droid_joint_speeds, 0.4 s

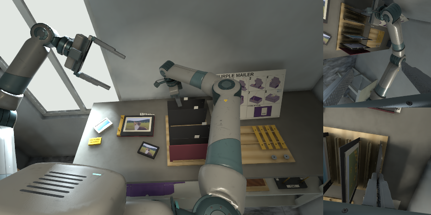R joints 93 29 -103 69 88 -92 -44, 730 -291 136, -6 -23 -97, 99 -11 -4, 4. L joints 95 28 -60 81 132 -82 -103, 596 -2 513, -25 -80 -54, 35 -60 72, 126. Torso joints 730. Base. Camera 19 -142 907, 67 -3 -74, -12 -99 -6

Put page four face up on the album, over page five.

[0.14, -0.03, 0.07, -0.04, 0.07, -0.18, -0.04, 1.00, -0.12, -0.12, -0.02, -0.06, -0.09, 0.08, -0.11, 0.02, 0.000, 0.000, 0.000, 0.000]
